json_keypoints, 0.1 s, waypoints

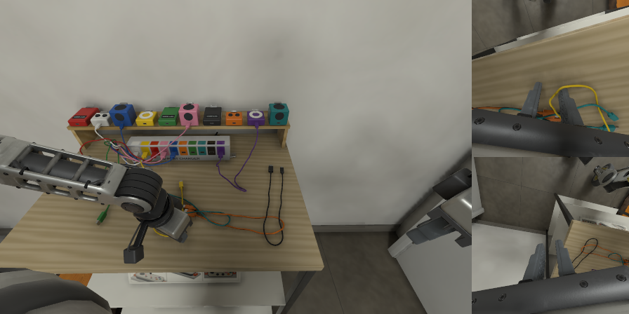R 392 -167 194, 11 14 -98, -78 63 0, 19. L 281 273 26, 16 0 -99, 4 100 0, 29. Base. Head 25 42. Camera 116 35 505, 67 31 -67, 42 -91 0
{"right": {"points": [378.8, -183.7, 311.9, 407.2, -179.3, 193.8, 377.0, -154.9, 193.8]}, "left": {"points": [261.8, 273.1, 144.4, 282.3, 297.3, 26.0, 280.1, 247.9, 25.9]}, "base": [0.0, 0.0, 0.000], "head": [0.435, 0.734]}

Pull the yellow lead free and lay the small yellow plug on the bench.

{"right": {"points": [379.3, -184.1, 311.2, 407.7, -179.4, 193.1, 377.2, -155.3, 193.1]}, "left": {"points": [299.7, 294.1, 188.1, 321.1, 318.6, 70.0, 318.9, 269.3, 69.6]}, "base": [0.1, 0.1, 0.000], "head": [0.424, 0.732]}
